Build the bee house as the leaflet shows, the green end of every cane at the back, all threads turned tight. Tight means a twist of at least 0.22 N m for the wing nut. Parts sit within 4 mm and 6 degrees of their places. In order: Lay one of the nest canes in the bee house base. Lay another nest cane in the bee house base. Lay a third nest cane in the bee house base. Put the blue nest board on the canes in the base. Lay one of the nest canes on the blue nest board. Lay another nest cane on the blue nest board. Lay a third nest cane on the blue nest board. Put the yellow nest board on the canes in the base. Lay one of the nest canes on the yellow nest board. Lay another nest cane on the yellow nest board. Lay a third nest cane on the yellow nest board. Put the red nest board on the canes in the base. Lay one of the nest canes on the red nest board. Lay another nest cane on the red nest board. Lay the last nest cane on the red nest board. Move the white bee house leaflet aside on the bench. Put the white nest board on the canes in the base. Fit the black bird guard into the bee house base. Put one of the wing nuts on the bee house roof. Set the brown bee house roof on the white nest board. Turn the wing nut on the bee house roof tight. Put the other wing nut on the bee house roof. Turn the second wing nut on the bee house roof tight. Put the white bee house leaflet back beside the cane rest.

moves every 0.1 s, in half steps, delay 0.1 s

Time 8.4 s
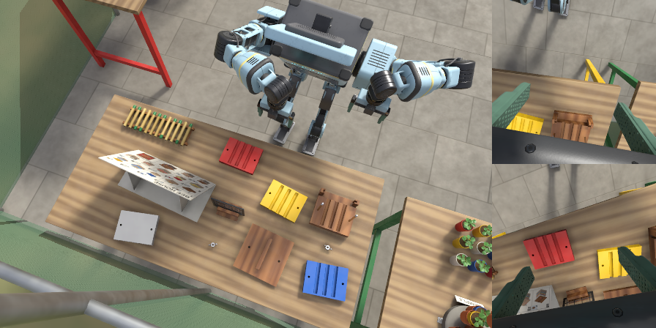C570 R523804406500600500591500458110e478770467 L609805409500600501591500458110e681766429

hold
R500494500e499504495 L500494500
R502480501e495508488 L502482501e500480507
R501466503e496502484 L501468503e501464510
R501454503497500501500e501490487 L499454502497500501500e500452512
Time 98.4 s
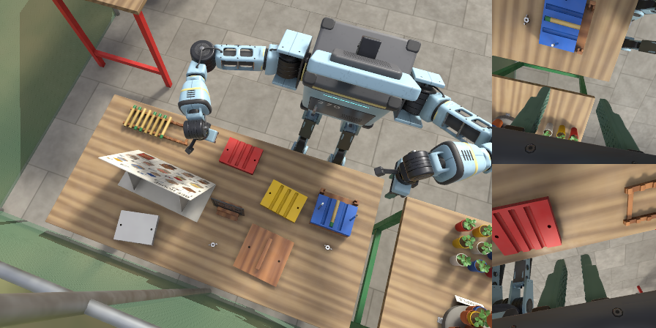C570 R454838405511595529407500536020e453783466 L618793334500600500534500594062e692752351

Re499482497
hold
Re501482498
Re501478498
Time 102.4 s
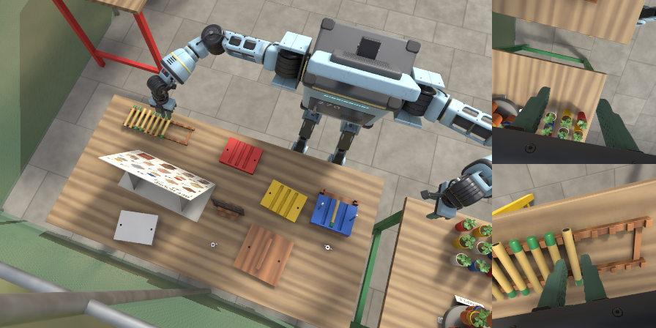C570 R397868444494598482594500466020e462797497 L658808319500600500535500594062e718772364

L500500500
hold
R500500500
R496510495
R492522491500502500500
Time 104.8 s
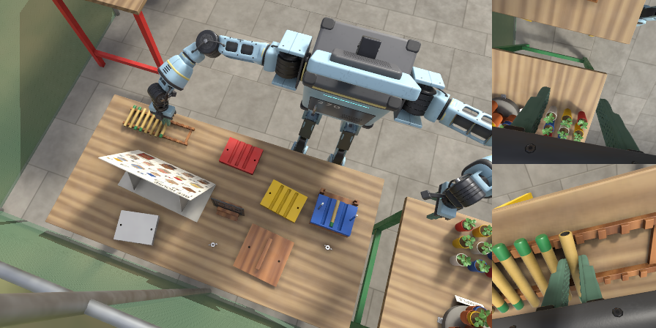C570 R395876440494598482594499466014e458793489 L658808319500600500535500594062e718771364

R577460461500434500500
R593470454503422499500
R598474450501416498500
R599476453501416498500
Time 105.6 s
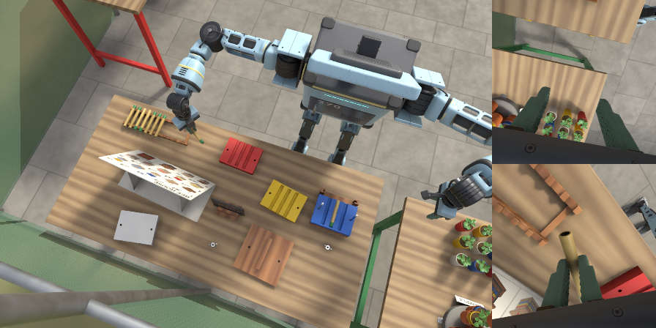C570 R433863422512599488572500570014e461792496 L658808319500600500535500594062e718771364

R596478454501418498500
R597482452501420498500
R595480451499422497500
R594480453500422496500
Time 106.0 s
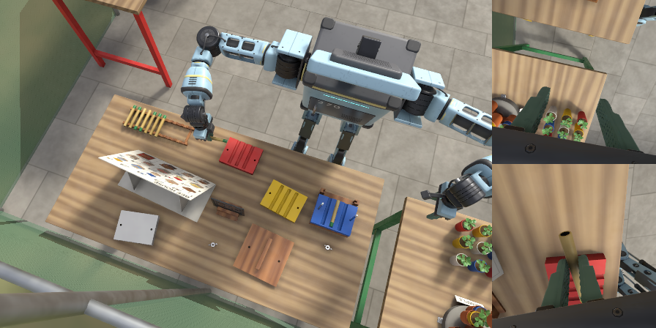C570 R455858411517598497517500599014e458790488 L658808319500600500535500594062e718771364

R592480452500424496500
R592482452500424496500
R592482452502424497500e488474405
R591480451502426497500
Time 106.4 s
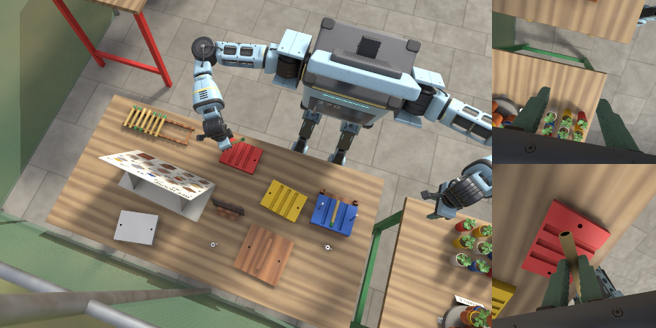C570 R476854401518598509458500591014e454787471 L658808319500600500535500594062e718771364

R590480448502426497500
R592482449502426497500
R589480450502426497500e525472380
R587478449504426498500
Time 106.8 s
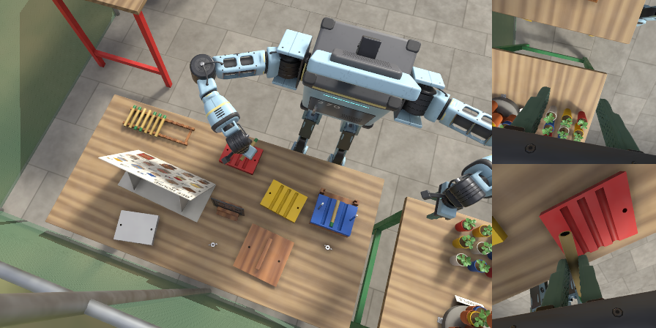C570 R499849388510597520412500547014e456779439 L658808319500600500535500594062e718771364

R588478447503428499500
R587482449503428499500
R585478448504428500500
R586478446504428500500e576472396
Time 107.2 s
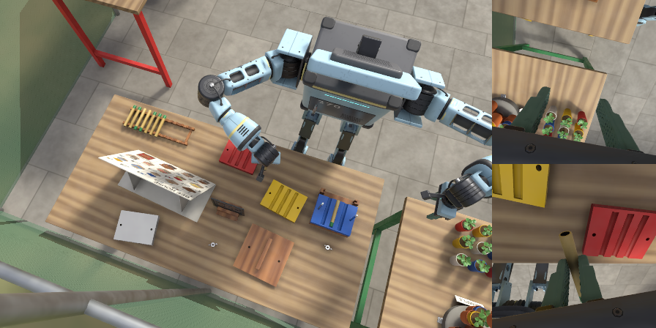C570 R518845377497597526400499492014e468775414 L658808319500600500535500594062e718771364

R589480445504426500500e586470402
R587480444503424502500e592480412
R588480442502422501500e591488425
R587484441500420500500e592492435
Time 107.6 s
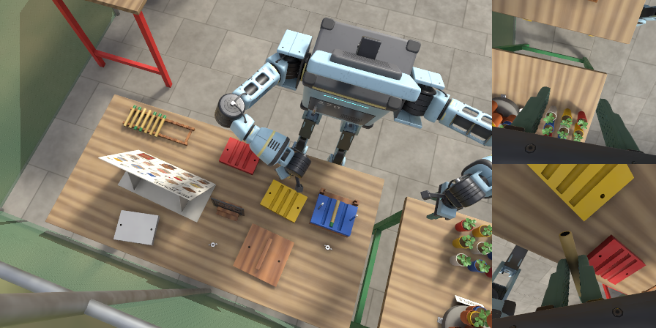C570 R538840365482596523421500439014e488770394 L658808319500600500535500594062e718771364

R587490441498416499500e588496447
R587490441499416497500
R586490443499416497500
R582496446499414497500
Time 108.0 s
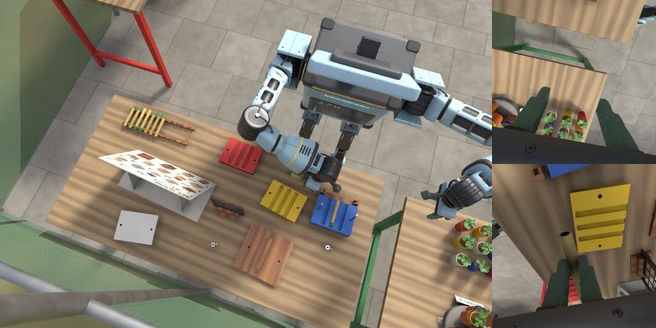C570 R555837353473596510466500406014e503770385 L658808319500600500535500594062e718771364

R581498447499414495500
R580500449501414494500
R577500450501414494500
R578502453502414492500
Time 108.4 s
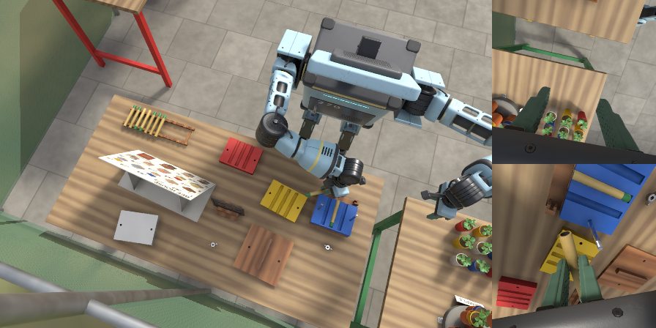C570 R573837342475597492530500405014e518772380 L658808319500600500535500594062e718771364

R577506454504414493500
R574512455505418496500
R566532462504430498500
R551556472504444498500
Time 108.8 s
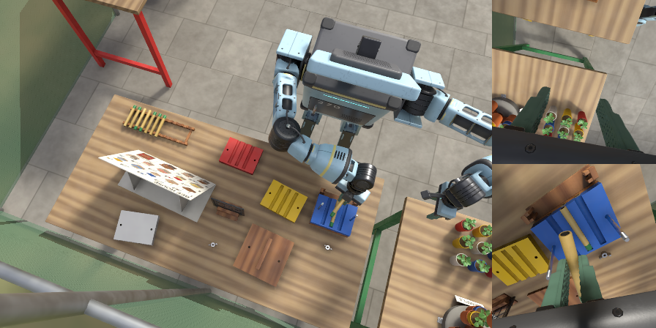C570 R592839331489598483585500447014e532778377 L658808319500600500535500594062e718771364

R527576485501470498500
R505580496
R497564501500498500500
R499542502
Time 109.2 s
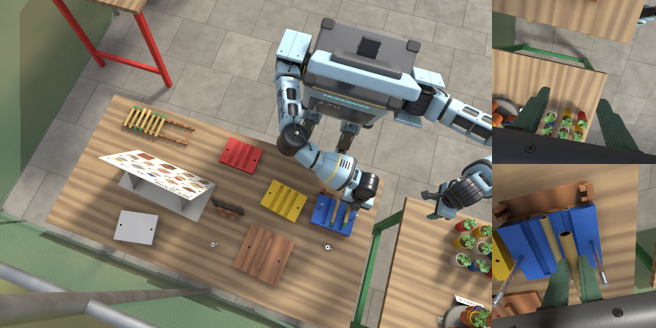C570 R597853328493598482594500465014e535786376 L658808319500600500535500594062e718771364

R500520500
hold
hold
hold
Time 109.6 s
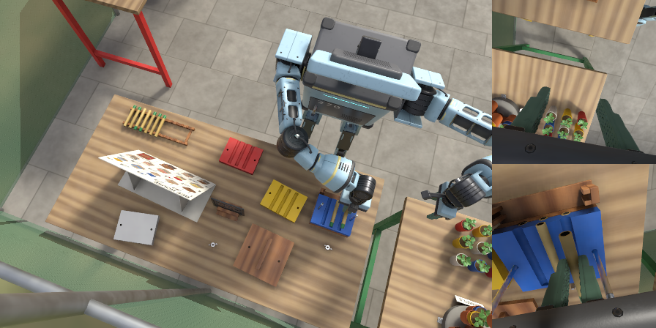C570 R597859328493598482594500465014e536789377 L658808319500600500535500594062e718771364

hold
R500510500500502500500
R499522502
R499536502500502500500
R500544500
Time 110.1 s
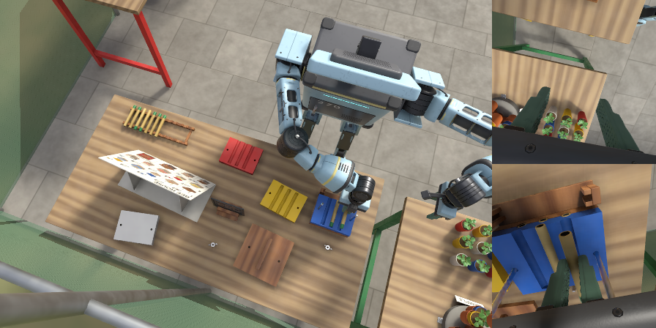C570 R597861328493598482593500464014e536790377 L658808319500600500535500594062e718771364

R500540500
R500526500
R502514501
R500504500
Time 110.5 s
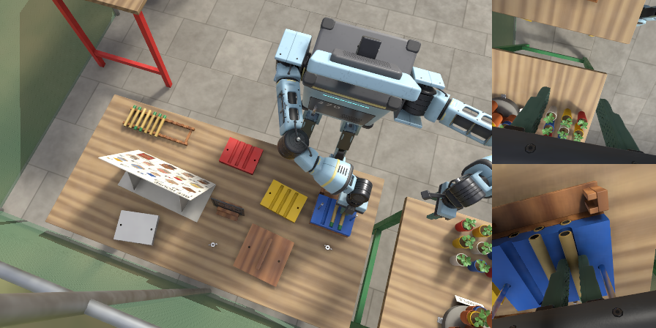C570 R597869328493598482593500464014e537795377 L658808319500600500535500594062e718771364

hold
hold
R500500500500500500510
R500500500500500500506
hold
